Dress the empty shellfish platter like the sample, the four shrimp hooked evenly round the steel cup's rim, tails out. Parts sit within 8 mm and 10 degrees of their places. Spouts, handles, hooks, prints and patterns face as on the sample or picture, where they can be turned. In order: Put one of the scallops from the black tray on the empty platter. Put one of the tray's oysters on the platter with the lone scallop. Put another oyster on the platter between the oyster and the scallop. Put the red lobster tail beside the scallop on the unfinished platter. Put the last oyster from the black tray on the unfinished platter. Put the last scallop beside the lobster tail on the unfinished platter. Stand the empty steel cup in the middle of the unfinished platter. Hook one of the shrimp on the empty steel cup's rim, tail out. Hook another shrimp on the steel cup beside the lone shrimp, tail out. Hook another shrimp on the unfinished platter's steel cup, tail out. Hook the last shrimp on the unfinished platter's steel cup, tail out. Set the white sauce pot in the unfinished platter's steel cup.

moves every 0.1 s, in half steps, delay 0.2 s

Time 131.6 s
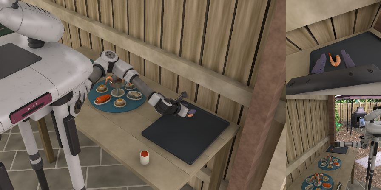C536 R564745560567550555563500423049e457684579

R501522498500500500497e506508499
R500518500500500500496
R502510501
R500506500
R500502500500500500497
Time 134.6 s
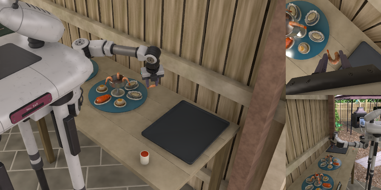C536 R510719579500596527597493523037e425670585

R425502527469450482500
R427500528472450477500
R428500527474450474500
R428500530475452472500
R430502531478452471500e392566453
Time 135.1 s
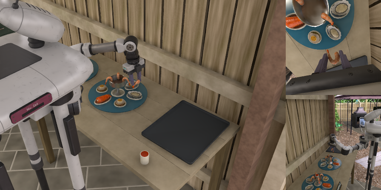C536 R489720586512599501573490567037e397681584

R430506533482452469500e398572443
R432508535487452468500e405576433
R435510534492456468500e416572428
R444508531494462472500
R462506521496474481500
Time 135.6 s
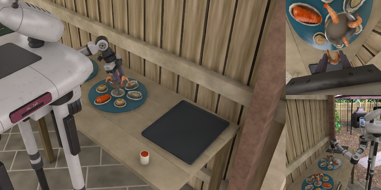C536 R470721595542591497532488594037e368699569

R481504511498486489500
hold
R499500502500498500500
hold
hold
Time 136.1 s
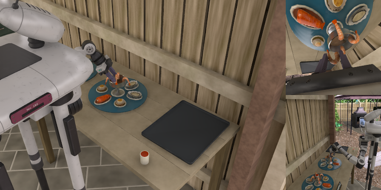C536 R462722599554584503514488598037e358709558

R498508499
R498516499
R499522497502498501500
R498524496
R497524498
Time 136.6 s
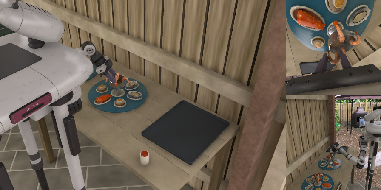C536 R462724599553584504513487598037e357710557

R498522499501498498500
R499520497
R499518497
R499514497
R500510500500500500512
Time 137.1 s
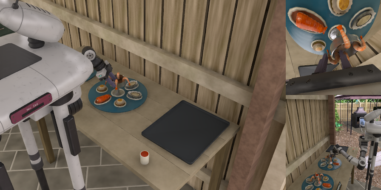C536 R462731599554584505512486598037e356714555

hold
R500502500
hold
hold
hold
